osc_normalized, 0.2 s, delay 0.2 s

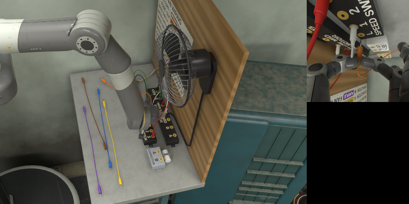R 659 -49 78, 44 60 -67, -81 59 0, 3, tips 0 -11 160, 30 93 177, 0 15 160, -30 93 177. Base. Camera 222 -960 1211, 30 61 -73, 93 -37 7

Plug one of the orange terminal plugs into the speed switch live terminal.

[-0.001, 0.002, -0.039, 0.000, 0.000, 0.000, 1.00, 0.000, 0.000, 0.000, 0.000, 0.000, 0.000, 0.000, 0.000, 0.000, 0.000, 0.000, 0.000, 0.000, 0.000, 0.000]
